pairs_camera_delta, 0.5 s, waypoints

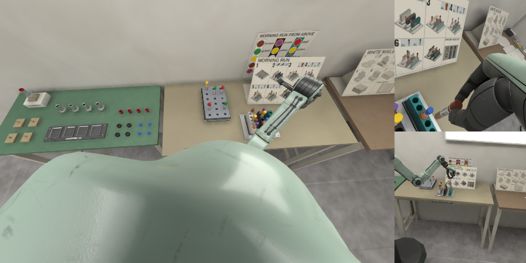R 481 -126 753, -1 44 90, 85 -47 24, 4, tips 20 39 149, 21 72 150, 8 53 84, -13 50 75. Base. Camera 853, 0 -43 -90

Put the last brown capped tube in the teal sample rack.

position x=+0 y=+22 z=+44 rotation rx=+0.1 ry=+0.4 rz=-0.1 grip=-4 thumb thumb_x=+0 thumb_y=+3 thumb_z=-1 index index_x=+0 index_y=-2 index_z=+0 middle middle_x=+0 middle_y=+0 middle_z=+0 ring ring_x=+0 ring_y=+0 ring_z=+0 | base forward=+0 left=+0 turn_left=+0.0
